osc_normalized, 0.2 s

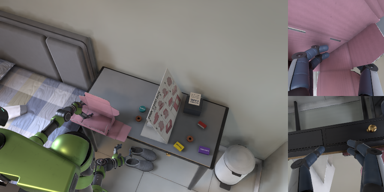R 418 -289 -14, 87 -15 -47, 20 98 6, 58, tips 0 -38 145, 12 37 146, -12 36 146. L 625 16 35, 34 -58 -74, 93 30 19, 39, tips 0 31 145, 12 -27 142, -12 -24 146. Base. Camera -199 -528 1633, 54 10 -84, 20 -98 1

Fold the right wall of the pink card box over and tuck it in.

[0.104, -0.023, 0.002, 0.000, 0.000, 0.000, 0.08, 0.000, 0.000, 0.000, 0.000, 0.000, 0.000, 0.000, 0.000, 0.000, 0.000, 0.000, 0.000, 0.000, 0.000, 0.000, 0.61, 0.000, 0.000, 0.000, 0.000, 0.000, 0.000, 0.000, 0.000, 0.000, 0.000, 0.000, 0.000]
